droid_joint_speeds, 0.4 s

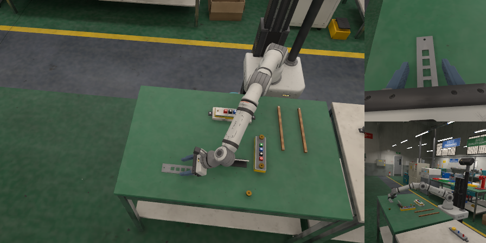R joints 22 65 46 -54 60 -88, 747 -444 41, 1 -76 -65, -100 -1 0, 62. Torso joints 371. Base. Camera 1262 -396 1206, -55 -6 -83, -11 99 0

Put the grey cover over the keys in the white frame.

[0.04, 0.10, -0.05, -0.02, -0.06, 0.02, 0.43, 0.000, 0.000, 0.000, 0.000]
